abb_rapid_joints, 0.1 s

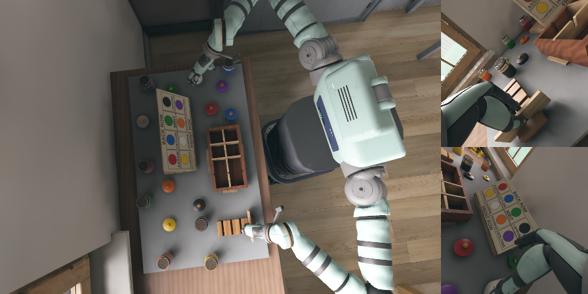R joints 43 92 -10 123 107 -81 51, 496 -302 167, 0 0 -100, 94 34 0, 81, tips 13 -10 103, 18 89 104, 3 90 105. L joints 68 96 -62 135 70 -62 81, 476 277 55, 0 0 -100, -99 15 0, 3, tips 13 -30 105, 18 -45 106, 4 -46 106. Torso joints 139. Base. Camera 541 98 1105, -4 -14 -99, -96 27 0
T_ROB_R: MoveAbsJ [42.8,92.0,-9.9,123.1,107.0,-80.6,50.9], vmax, fine, tool0;
T_ROB_R: g_MoveTo 80.6;
T_ROB_R: Set_thumb [12.6,-10.3,103.3];
T_ROB_R: Set_index [17.8,89.0,104.3];
T_ROB_R: Set_middle [3.4,89.6,105.3];
T_ROB_L: MoveAbsJ [67.8,96.5,-62.2,135.0,70.2,-62.2,81.5], vmax, fine, tool0;
T_ROB_L: g_MoveTo 2.7;
T_ROB_L: Set_thumb [12.9,-30.2,104.7];
T_ROB_L: Set_index [17.8,-45.3,105.6];
T_ROB_L: Set_middle [3.6,-45.6,105.6];
Set_torso [139.1];
Set_base [0.0,0.0,0.0];

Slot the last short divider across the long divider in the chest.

T_ROB_R: MoveAbsJ [42.7,92.0,-9.8,123.2,107.0,-80.5,50.8], vmax, fine, tool0;
T_ROB_L: MoveAbsJ [69.4,97.6,-61.3,135.3,73.7,-62.3,79.0], vmax, fine, tool0;
T_ROB_L: g_MoveTo 0.0;
T_ROB_L: Set_thumb [13.8,-41.3,100.9];
T_ROB_L: Set_index [16.9,-40.1,102.9];
T_ROB_L: Set_middle [3.6,-43.4,104.2];
Set_base [0.2,0.1,0.0];
